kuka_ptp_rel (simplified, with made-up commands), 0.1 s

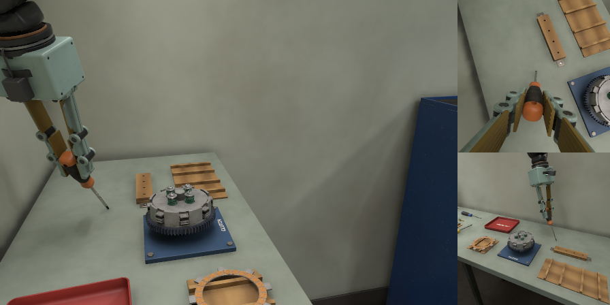R joints -9 53 73 -22 54 101, 994 55 146, 7 -30 -95, -98 -21 -1, 31. Torso joints 153. Base. Camera 429 524 395, 41 -85 -32, -90 -44 0

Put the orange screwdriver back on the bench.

PTP_REL {A1 0.11, A2 0.34, A3 0.37, A4 2.54, A5 -1.11, A6 -1.46}
GRIP(21.4)
